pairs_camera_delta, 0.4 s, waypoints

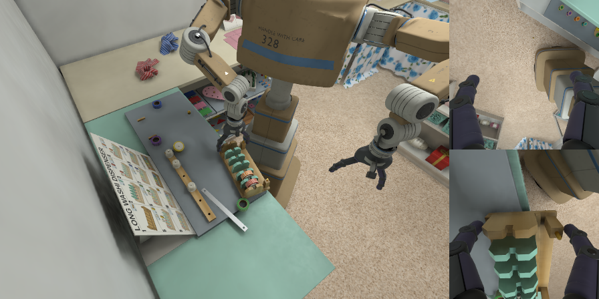R 39 -18 1033, 0 61 80, 95 -25 20, 116, tips 0 -66 146, 0 67 147. L 428 92 770, 0 61 80, -90 -35 26, 126, tips 0 75 146, 0 -74 147. Base. Camera 1675, 0 -61 -80

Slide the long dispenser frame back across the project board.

R: position x=+0 y=+4 z=+6 rotation rx=-0.2 ry=+0.0 rz=+0.0 grip=-21 thumb thumb_x=+0 thumb_y=+6 thumb_z=+1 index index_x=+0 index_y=-12 index_z=+2 | L: position x=+0 y=+0 z=+0 | base forward=+0 left=+0 turn_left=+0.0
